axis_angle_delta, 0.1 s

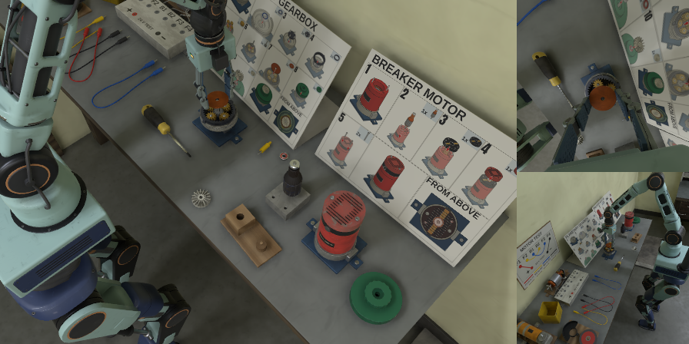R 485 27 119, 0 0 -100, 98 -19 0, 56. Base. Camera 16 -643 1005, 37 41 -84, 74 -67 0

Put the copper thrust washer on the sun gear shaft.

position: 0.0 0.0 -1.1; rotation: -0.18 0.84 -0.51 0.1; gripper: 4.7
base: 0.0 0.0 0.0
